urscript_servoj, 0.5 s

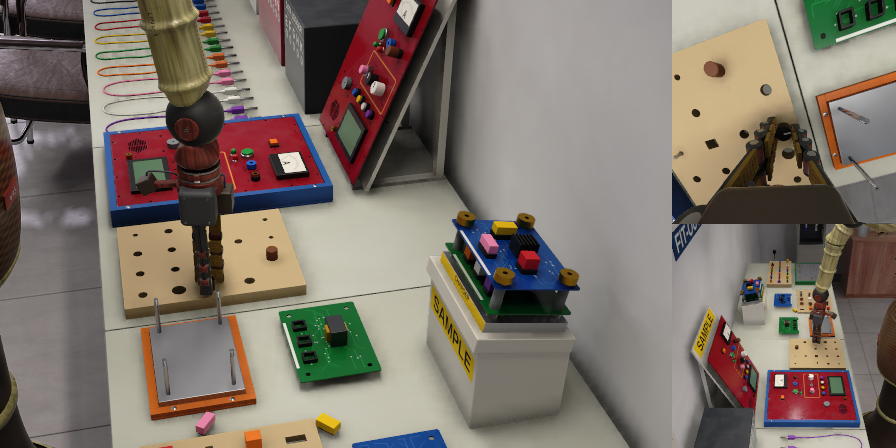R joints 8 39 35 96 1 10 -8, 513 -63 862, 0 0 -100, 0 -100 0, 22. Torso joints 414. Base. Camera 736 -1279 1744, -2 84 -54, 100 3 1
servoj([0.1326, 0.6780, 0.6104, 1.6734, 0.0182, 0.1742, -0.1482])
rq_move(213)
set_torso([0.414])
set_base([0.000, 0.000, 0.0000])

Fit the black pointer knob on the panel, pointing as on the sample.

servoj([0.0790, 0.5848, 0.6015, 1.7431, 0.0130, 0.2052, -0.2245])
rq_move(255)
